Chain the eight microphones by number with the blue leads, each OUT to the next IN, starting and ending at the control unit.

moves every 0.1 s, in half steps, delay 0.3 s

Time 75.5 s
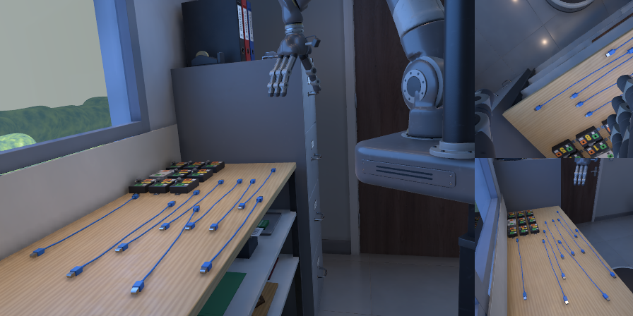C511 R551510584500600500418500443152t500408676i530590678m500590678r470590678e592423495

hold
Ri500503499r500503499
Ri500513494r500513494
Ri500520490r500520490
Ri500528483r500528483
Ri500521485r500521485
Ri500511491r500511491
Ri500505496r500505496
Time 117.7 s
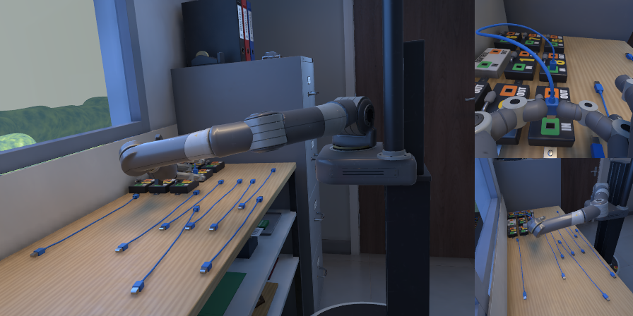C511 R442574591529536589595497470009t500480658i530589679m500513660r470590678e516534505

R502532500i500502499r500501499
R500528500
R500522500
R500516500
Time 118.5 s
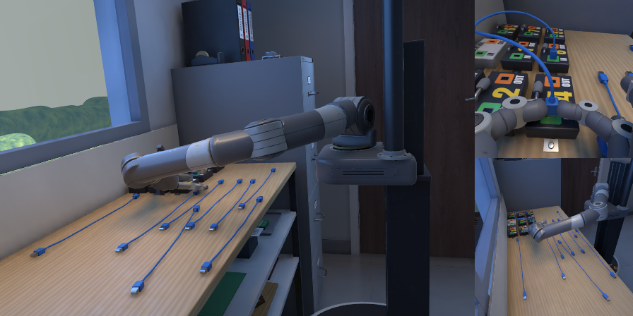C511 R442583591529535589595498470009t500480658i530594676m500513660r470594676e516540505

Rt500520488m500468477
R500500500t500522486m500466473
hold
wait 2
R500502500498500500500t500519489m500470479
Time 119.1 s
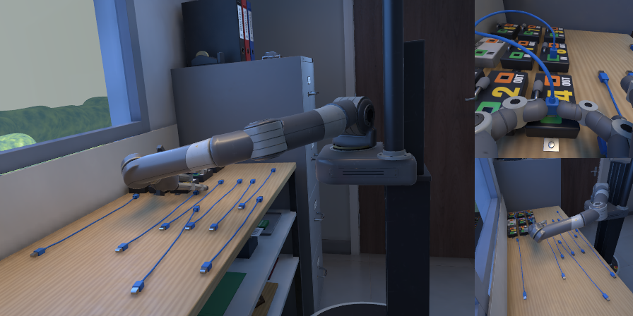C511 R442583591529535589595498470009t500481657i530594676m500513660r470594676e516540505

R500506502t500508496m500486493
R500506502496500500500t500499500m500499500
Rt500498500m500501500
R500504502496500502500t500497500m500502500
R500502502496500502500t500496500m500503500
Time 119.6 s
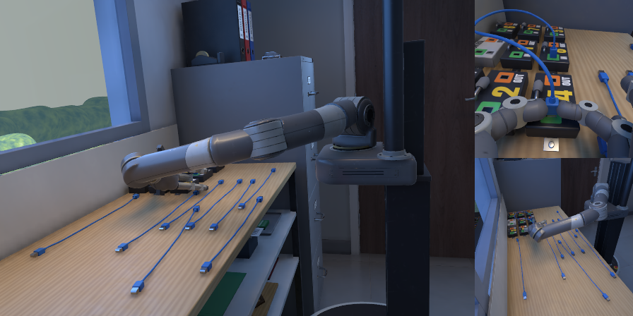C511 R442583591529536589595498470010t500480657i530594676m500513660r470594676e515539506

R502500500492502501500t500494500i500513494m500508499r500513494
R502498502486502505500t500496500i500517491m500508499r500520489
R500496504473500508500t500500501i500517490m500505499r500519489
R502498502461500510500t500502500i500516489m500501500r500514490
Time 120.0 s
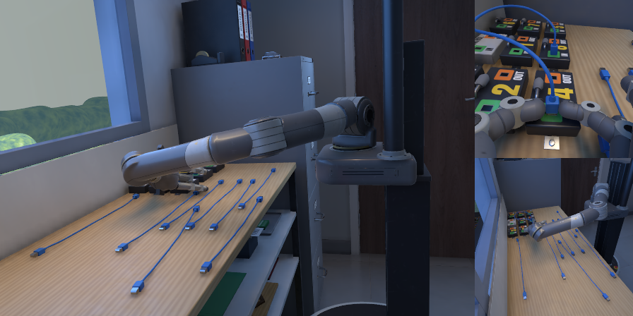C511 R442584591529541587595497469019t500476658i530597675m500518660r470598675e515537506

R502496504453502511500t500502500i500514490r500511491
R502496504447502515500i500510492r500505496
R502496504445502515500r500508493
R502494504445502513500r500505496
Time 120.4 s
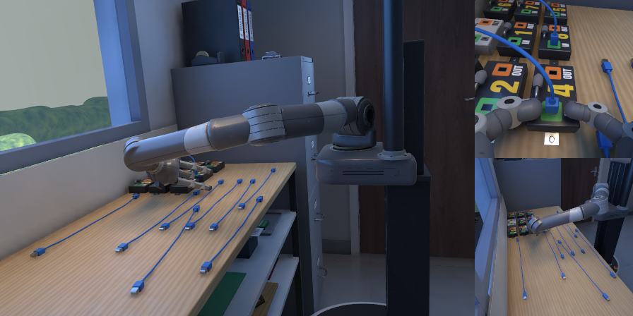C511 R442584592526560575595496470024t500475658i530617664m500523660r470617663e515523507

R500496504445504513500i500502498r500504496
R500498504445504513500r500502498
R502498502449504511500
R502498502455504509500
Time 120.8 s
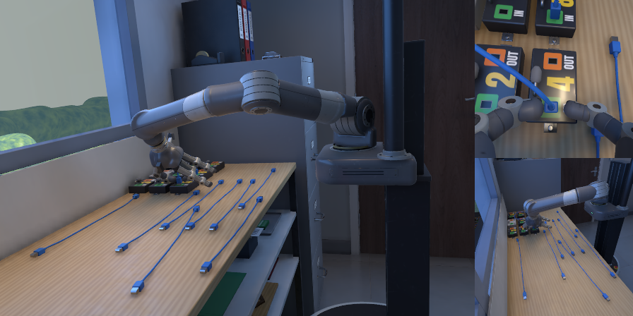C511 R442584592519588544595494470023t500476658i530624658m500522660r470623659e514502518

R500498502468502506500
R500498502480500503500
R500498500490500501500
hold
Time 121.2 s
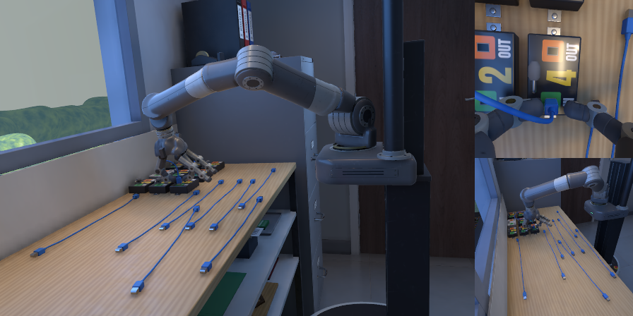C511 R442584591512599511595491469023t500476658i530625657m500522660r470624657e513489532

hold
hold
Rt500505500m500495500
hold
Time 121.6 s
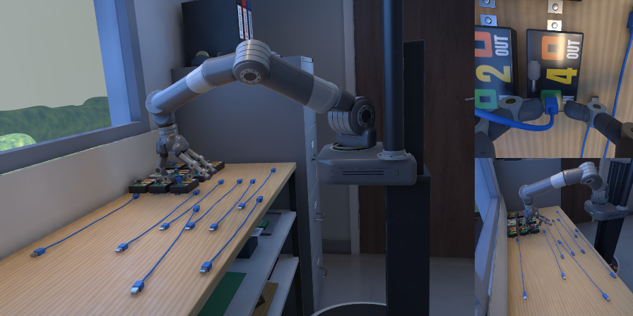C511 R442583591511599504595490470023t500476658i530625657m500522660r470624657e512488534

Rm500495500
Rt500498500m500495500
Rm500495500
Rm500499500
Rt500509496i500497503m500488493r500497503
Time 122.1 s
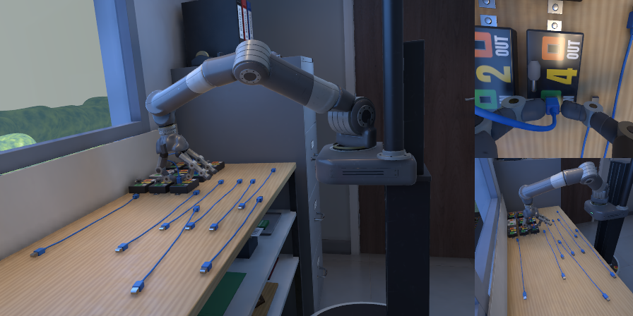C511 R442583591511599504595490470015t500479658i530625657m500517660r470624657e512488534

Rt500519490i500493506m500475483r500493506
Rt500525484i500493506m500467473r500493506
Rt500523486i500492506m500468475r500492506
R502496500t500524485i500492506m500466474r500492506
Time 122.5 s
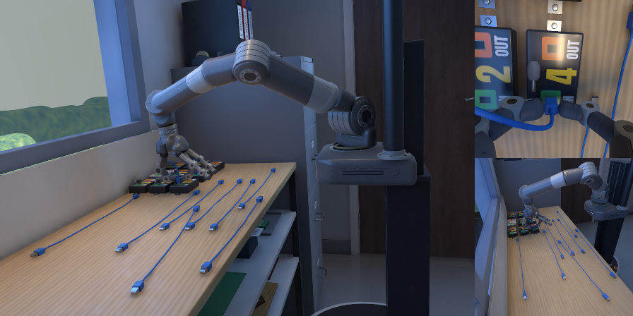C511 R442584591511599504595490470011t500479657i530624658m500513659r470623658e512488534

R502494500i500492506r500492506
R502482502i500492505r500492505
R502466504i500492505r500492505
R503450514t500524484i500492505r500493504
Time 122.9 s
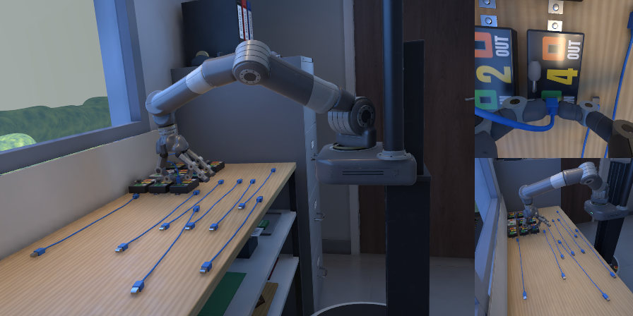C511 R442584591511599504595490470009t500480657i530614666m500513659r470613666e512488534

R502440528i500492505r500493504
R503442548i500492504r500494503
R503450572
R506468593498500500500r500496502
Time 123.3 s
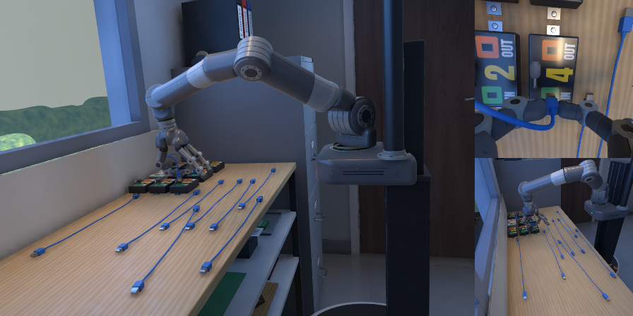C511 R442575593511599504595491470009t500481658i530604672m500513659r470604672e514484537

R505486605i500497501r500496502
R507496611
R507500611500500498500
R507500613
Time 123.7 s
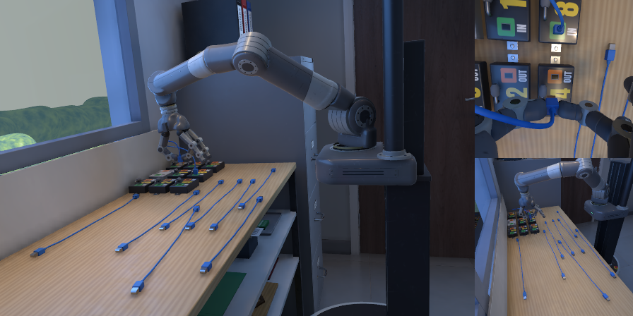C511 R444566614512599503595490470009t500481658i530597675m500513659r470598675e511482550

R507502613500500500500
R507500613
R507500613
R507500613500500500500t500525484m500464472r500498500
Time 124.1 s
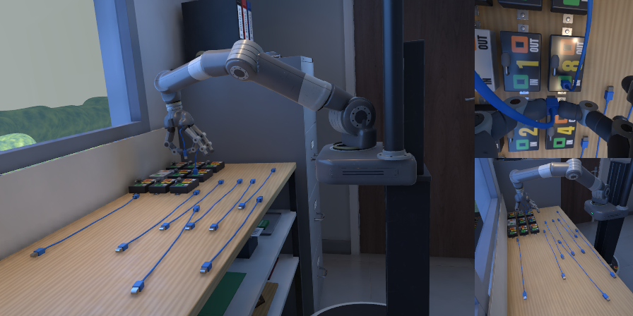C511 R445566636513599503595488471009t500481658i530595676m500513659r470596676e507487568

R507502611
R507504609
R507512605500500500500
R504522588
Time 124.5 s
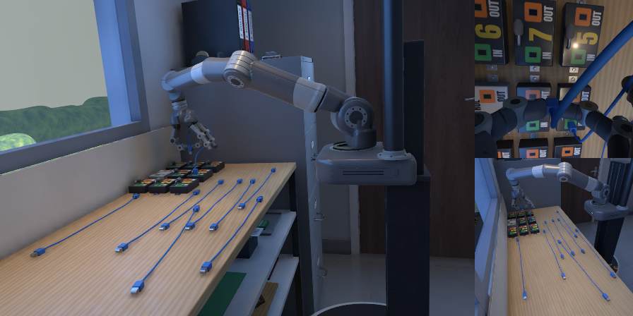C511 R447566661514599502595488471009t500481658i530595676m500513659r470595676e506495590

R504534566
R502534538500500502500
R499526518
R498516508
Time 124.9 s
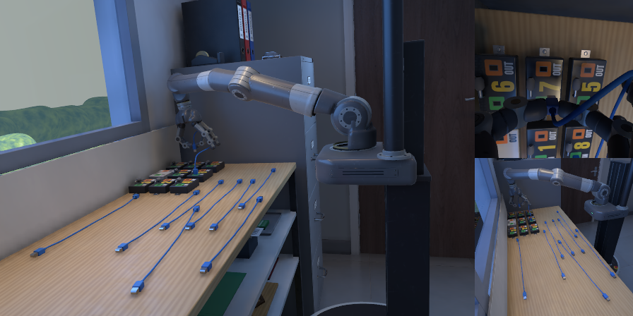C511 R449570682514599502595487471009t500481658i530595676m500513659r470594676e510508612

hold
hold
hold
hold
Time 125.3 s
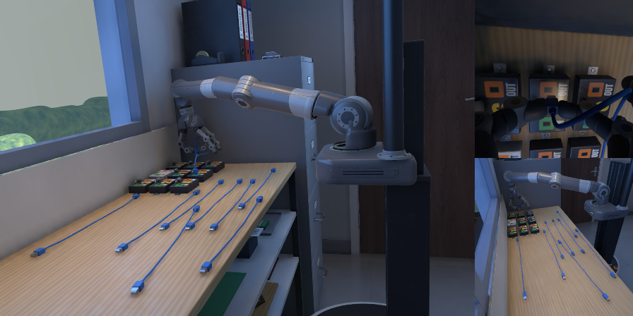C511 R449575686514599501595487471009t500481658i530595676m500513659r470594676e510512616

R500508500
R500518500500500502500
R500526500
R502528500502500502500
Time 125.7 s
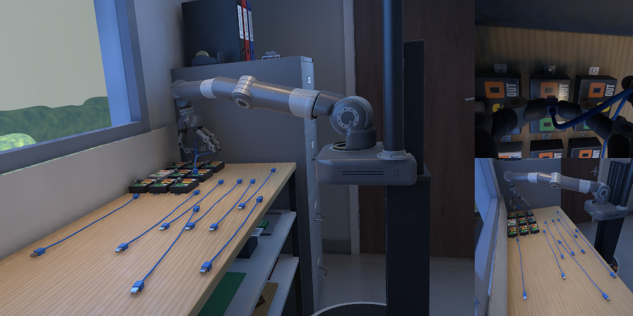C511 R449575686513599502595488471009t500481658i530595676m500513659r470594676e510511615

R502526500
R500518500
R500514500
R500510500
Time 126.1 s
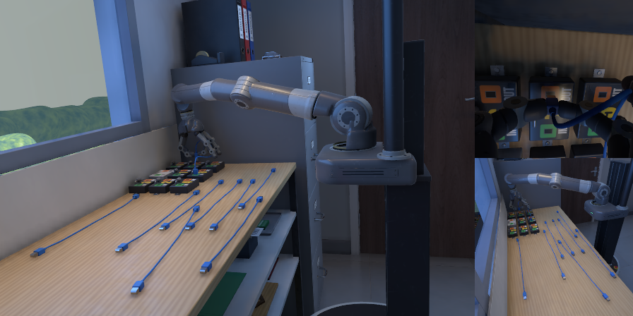C511 R449581685512599502595489471009t500481658i530595676m500513659r470594676e508511612

hold
hold
hold
hold
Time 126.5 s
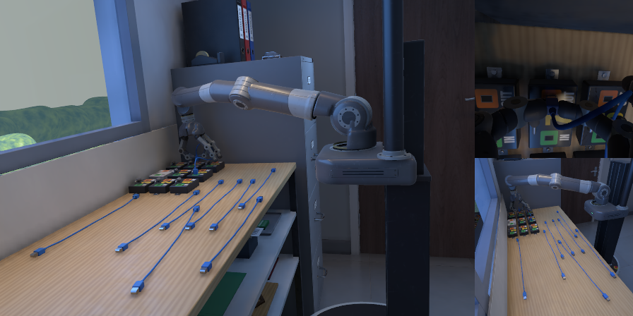C511 R449583686512599503595489471009t500481658i530595676m500513659r470594676e508512611

R502508500e494508500
R502512500e494510498
R502516500e494510500
R502522500
R502526500
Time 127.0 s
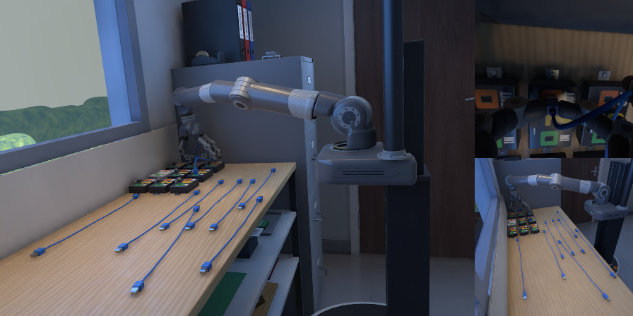C511 R449583686512599502595489471009t500481658i530595676m500513659r470594676e507513611

R500528500
R502528500
R502530500
hold
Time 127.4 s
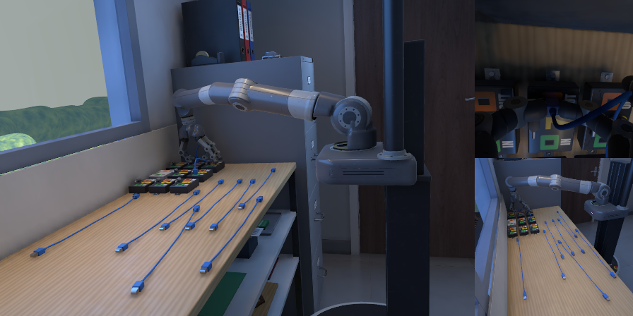C511 R449585686512599503595490471009t500481657i530595676m500514659r470595676e507514611

hold
hold
R502518500t500522486i500502499m500467476r500501500
R502508500t500509494i500514493m500484489r500510496
R502506500t500494501i500522487m500507499r500517491
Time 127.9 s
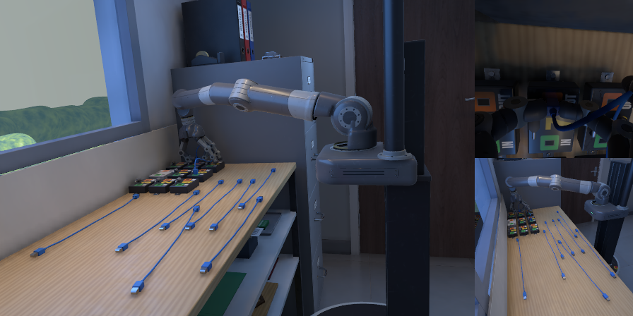C511 R449585686512599503595490471009t500481657i530595676m500514659r470595676e507514611

R500504500t500487502i500519488m500516501r500524485
R500498500506500496500t500485503i500516489m500518502r500519486
R500486500512498495500t500489501i500511491r500513490
R498468496510500497500t500496500m500504501
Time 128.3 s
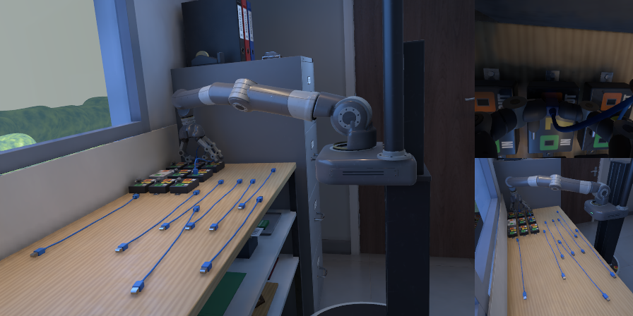C511 R449585685512599502595489471014t500479657i530611667m500516658r470608670e507514611

R500456494504504500500t500500499
R503446488500510502500i500501499m500499500
R504438476498518502500
R503436458494528502500
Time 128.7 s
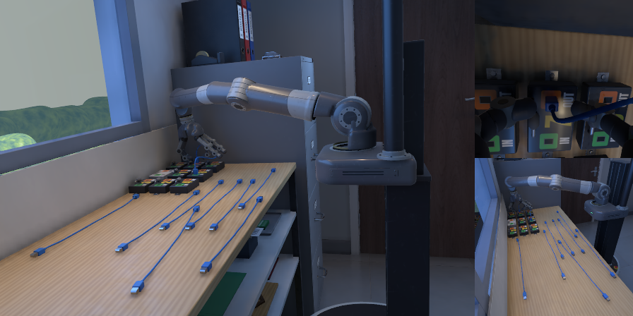C511 R449579685514599508594489469040t500467658i530624657m500530660r470623659e506510606

R503438448490538503500r500502498
R506444438488548507500
R509450428487554509500
R507460420489556509500
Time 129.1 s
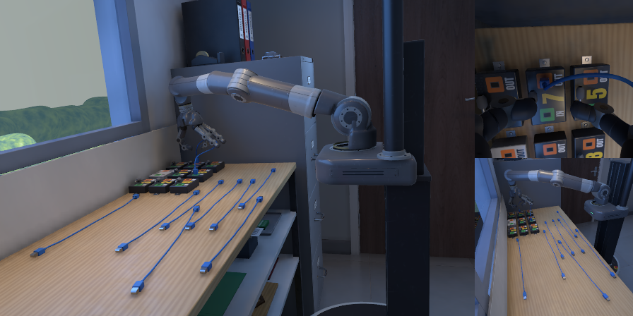C511 R450567678513599503588490454039t500468658i530624657m500530660r470623658e508501603

R507470418489560509500r500503497
R507482414491562509500
R507490414495562510500
R508496410498564508500
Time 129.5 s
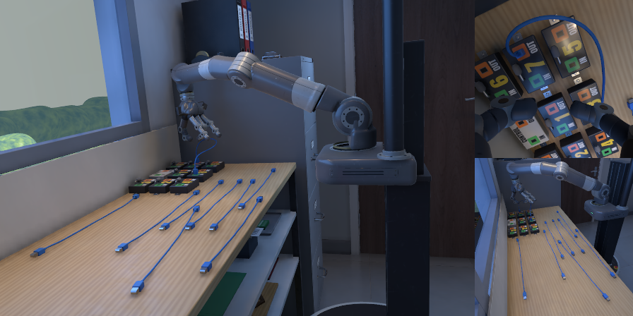C511 R451557662504600492563491423039t500468658i530624657m500530660r470623659e510486589

R508498410498564508500
R508498412498564508500
R508500412499564508500e535472396
R507500414501562508500e537482392
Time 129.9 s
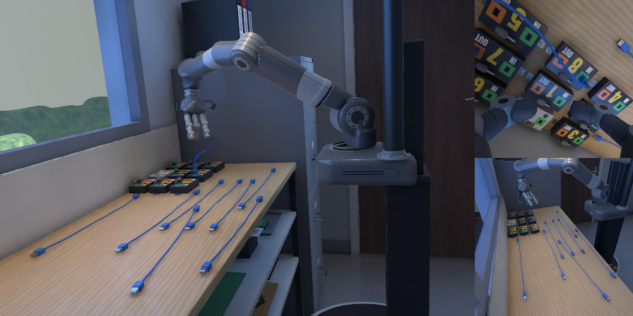C511 R452555642491599490519492402039t500468658i530624657m500530660r470622659e515475566

R505500414503562508500e543486394
R507500416506562506500e550486401
R507500416506560506500e550498401
R508504412506562506500
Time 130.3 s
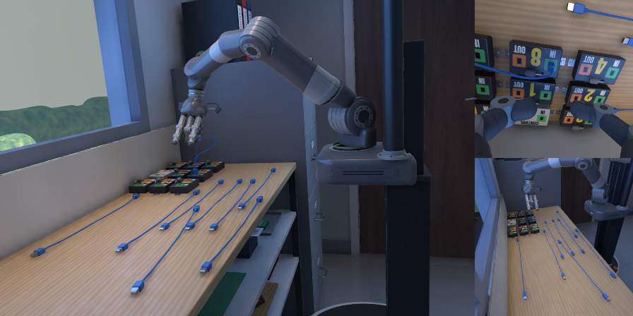C511 R453555621479598499464492407039t500468658i530624657m500530660r470622659e524469543

R508514408508566504500
R506532410508566504500
R505554416508560502500
R505574428508554502500
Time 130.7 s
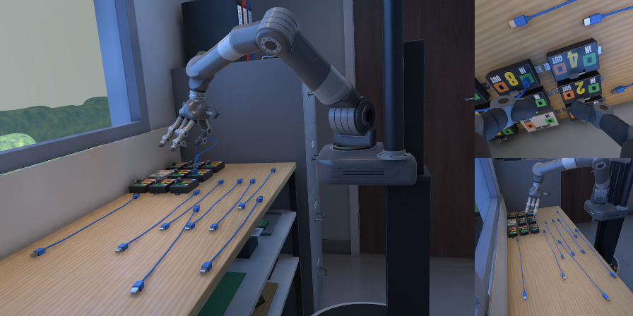C511 R454556602478596515425493435039t500468658i530624657m500530660r470622659e534473519

R504588438506548502500
R505588448504538500500
R505578460504528500500
R502558474502518500500
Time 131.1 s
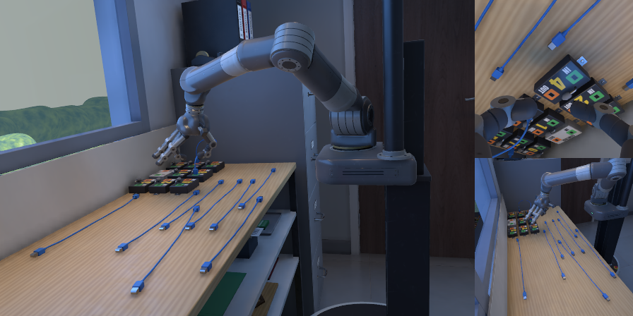C511 R455572586485594529404493472039t500468658i530624657m500530660r470622659e538489500

R501536486500510500500
R500516496500504500500
hold
R500500500
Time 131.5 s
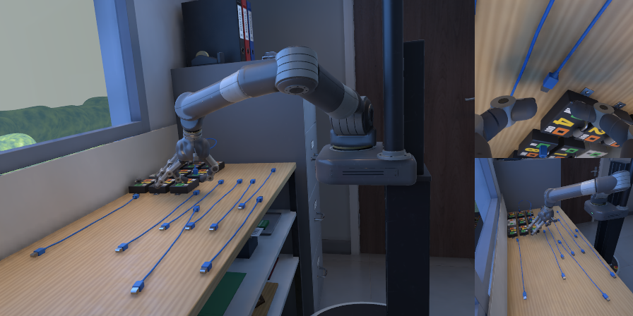C511 R456585579490594533401494487039t500468658i530624657m500530660r470622659e537499495

hold
hold
R502510498t500505500m500495500r500502498
R502522498
R500528498t500505500m500495500
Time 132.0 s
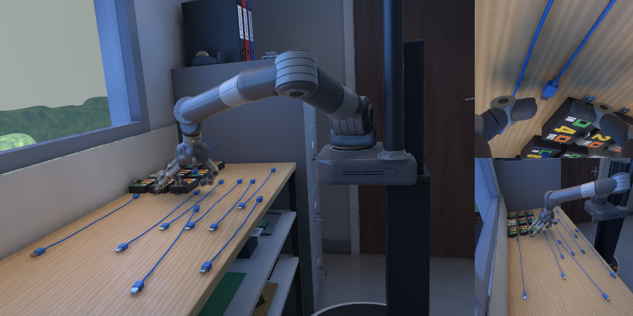C511 R456586579490594533401494487039t500468658i530624657m500530660r470622659e537499495

R500530498t500503500m500495500
R500524498t500503500m500495500
R500514500m500495500
Rt500503500m500495500
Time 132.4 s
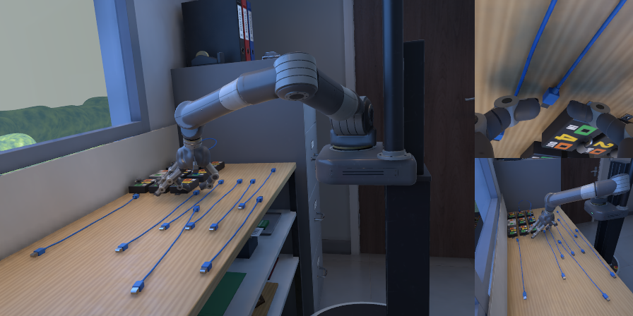C511 R456590579490594533401494487029t500472658i530624657m500525660r470621660e536502494

Rt500503500m500495500
Rt500504500m500495500
Rt500504500m500495500
Rt500504501m500495500
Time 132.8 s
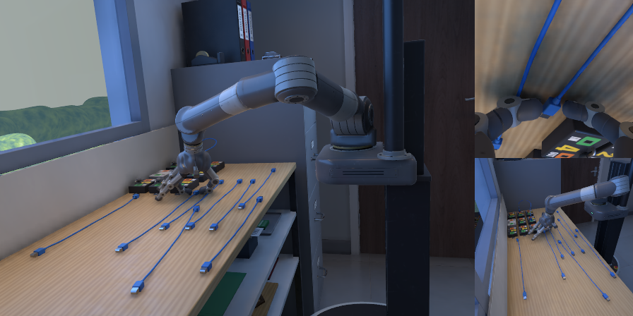C511 R456593579490594533401494487021t500475658i530624657m500519660r470621660e536502494

Rt500503499i500499501m500493497
Rt500512494i500495504m500480488r500499500
R498504500t500520488i500493506m500469477r500496503
Rt500523486i500492506m500467475r500493505
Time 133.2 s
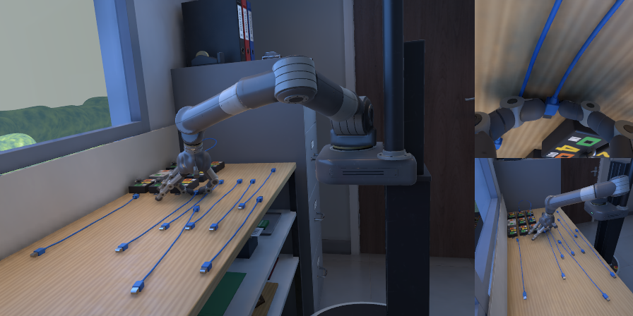C511 R456593579490594533401494487014t500478658i530624657m500515661r470621660e536502494

Ri500492506r500495504
Ri500492506r500497502
Ri500492506m500467475r500499501
R502498502t500522486
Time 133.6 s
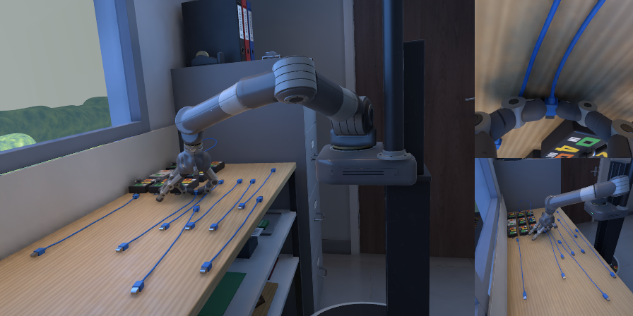C511 R456593579490594533401493487009t500480657i530619661m500512659r470610669e536502494

R502490502i500492506r500497502
R500476502496492496500i500492505r500498501
R498460502490482495500t500522487i500492505
R494450506482468495500t500521488i500492505m500468477r500498501
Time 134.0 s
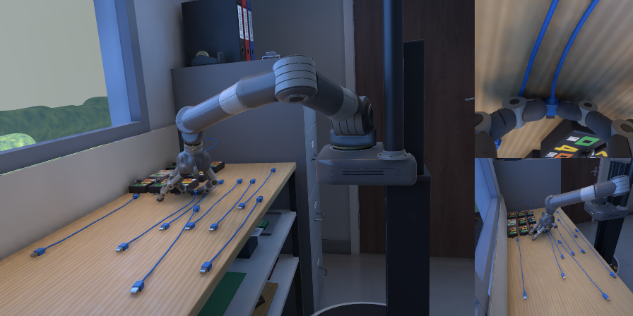C511 R456592579489594533401493487009t500480657i530615665m500512659r470609670e536502494

R492446507475452490500t500522486i500492505m500466475r500496502
R487446511469438484500i500492505e466418594
R485444511465432478500i500492504m500466474r500496502e453432611
R485450511466430474500i500492504r500496502e445452617
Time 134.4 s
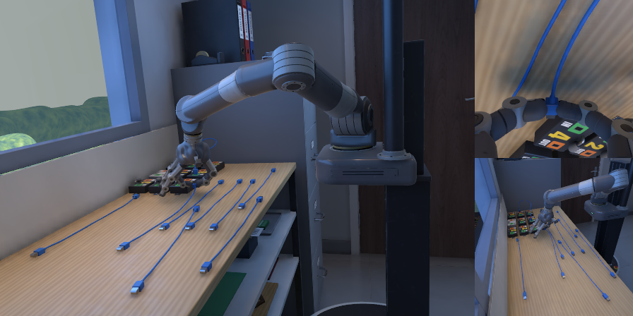C511 R455583579487597521405494469009t500480657i530606670m500513660r470606671e534488504

R485456511470428470500
R485468511474428466500r500496502
R485482511478428463500
R485494511485428459500
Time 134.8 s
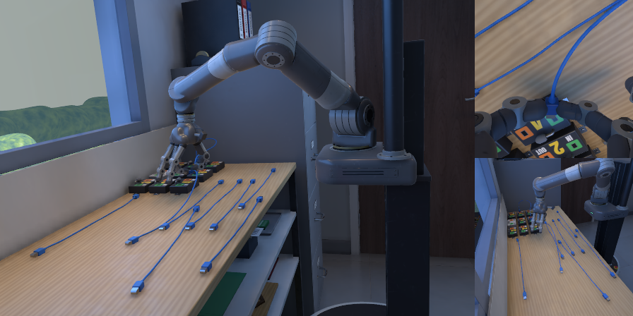C511 R452572581501600493432496427009t500480657i530596675m500513660r470601674e524477528

R485500511491430457500r500497501
R487504509497430458500
R487504509501428458500
R487504509507428458500r500498501
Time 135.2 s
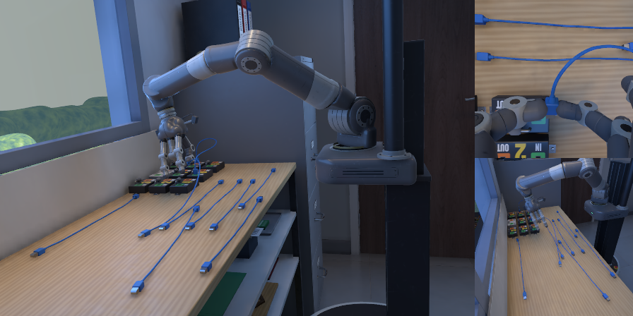C511 R450568583535593489480496402009t500480657i530595676m500513660r470598675e509487546

R487504509515430459500
R487506509520432463500
R488508507522434467500
R490510505524438471500
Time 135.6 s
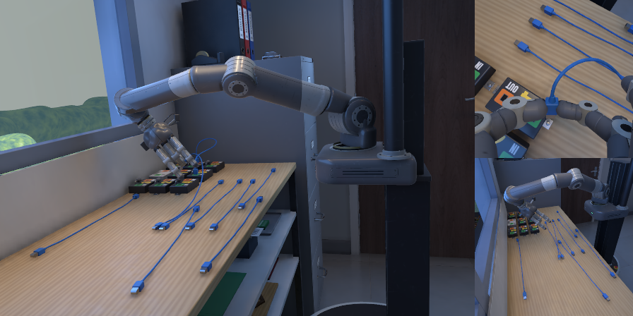C511 R448568586561577518533496406009t500480657i530595676m500513660r470595676e500504551

R490514505528440476500
R490518505529440480500
R490524505529442484500e552528381
R490524505529448488500e557548383
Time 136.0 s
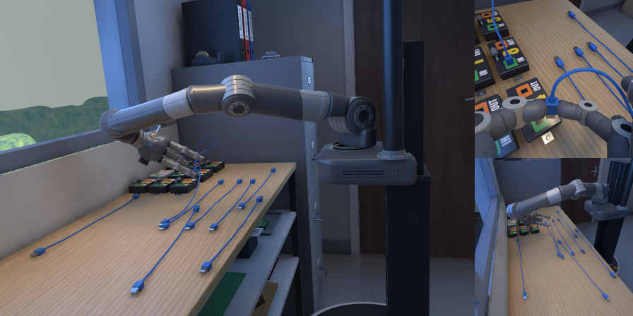C511 R445569589558556559573496431009t500480657i530595676m500513660r470594677e502513534

R494520504520462493500e548550409
R496512502512478497500e531536446
R498506502506490500500
hold
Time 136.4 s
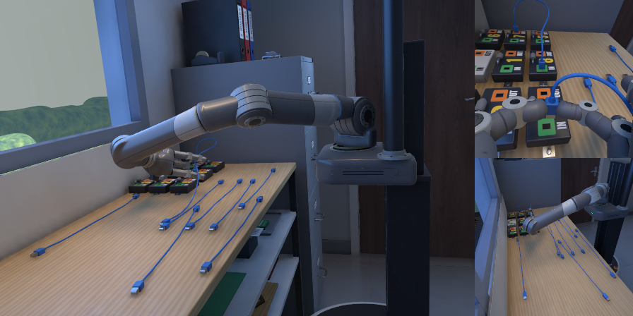C511 R442573591535536586593496464009t500480657i530595676m500513660r470594677e512522512

hold
hold
hold
hold
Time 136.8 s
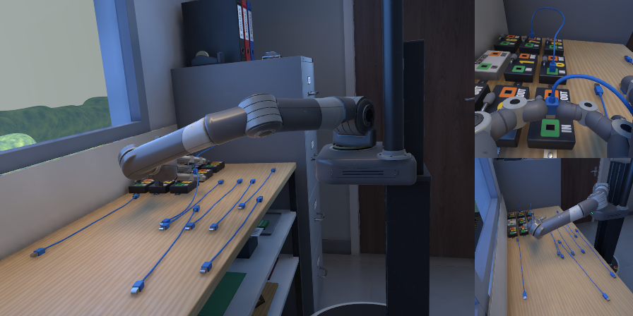C511 R442574591529532590595497470009t500480657i530595676m500513660r470594677e514524509

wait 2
R502508500498500500500t500521487m500467476
R502520500t500519489m500471480e498516498
R500528500498502500500t500517491m500473483e498534498
R500532500498502500500t500516492m500475485e500540496
R500528500t500515492m500476485e502532496
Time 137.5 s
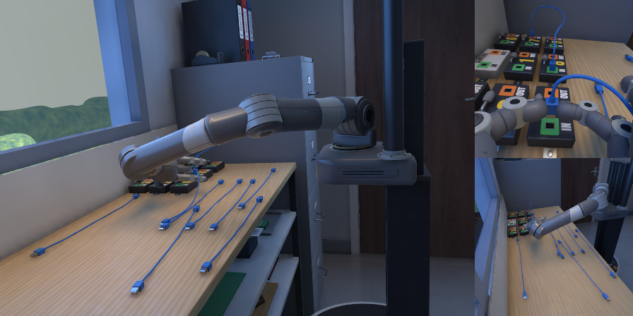C511 R442576591529533590595497470009t500480657i530595676m500513660r470594677e514525508

R502522500t500514492m500477486e500522498
R500516500t500513493i500499500m500479488e502518498
R500514502498500500500
R500512502
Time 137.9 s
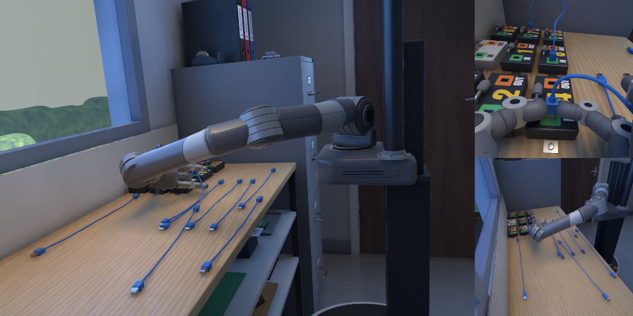C511 R442582591530534589595497469009t500480658i530595676m500513660r470594677e514532508

Ri500501500
hold
hold
R500500500
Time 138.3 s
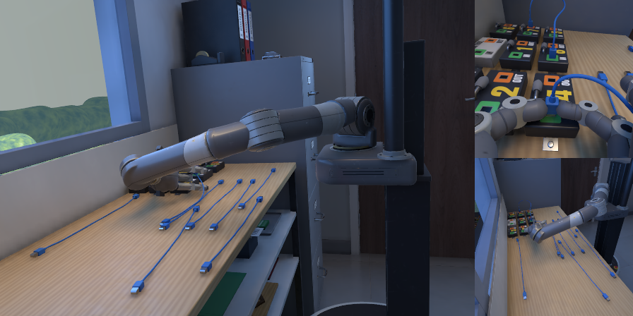C511 R442583591530534589595497469009t500480658i530595676m500513660r470594677e514533508

hold
hold
hold
R500500500
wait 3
R500504502m500480488r500501499
R500506502498500502500t500508496i500509495m500487493r500510495
R500506502496500502500t500501499i500517491m500500498r500523487
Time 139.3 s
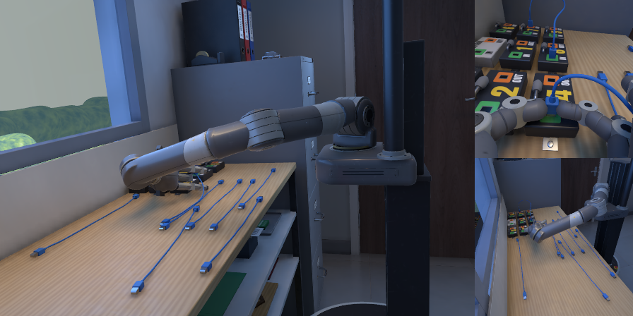C511 R442583591530534589595497469009t500480658i530595676m500513660r470594677e514533508

Rt500496500i500522487m500508500r500522486
R500506502496500500500t500495500i500519487m500509500r500520485
R500504502496500502500i500513490m500509500
R502498502492500503500i500508493m500504500r500510491
R502498500484500505500t500499500m500501500r500505496
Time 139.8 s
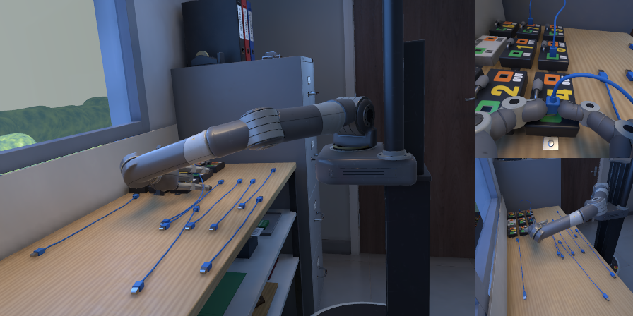C511 R442584591530537588595497469018t500477658i530616664m500519660r470616664e514532508

R500498502471502508500i500502498m500499500r500505496
R500496504459502511500r500503497
R502494506449502515500t500501500r500501499
R502496504445502517500r500502498
